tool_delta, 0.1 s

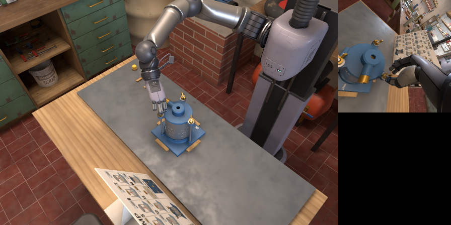R -50 700 581, -1 100 2, 29 2 -96, 17, tips 12 25 105, 20 54 105, 5 54 105, -8 34 55. Base. Camera 1755, -2 78 62, 100 3 0

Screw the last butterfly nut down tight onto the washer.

R501500501497500438499t500500500i500499500m500500500r500500500 B500500500
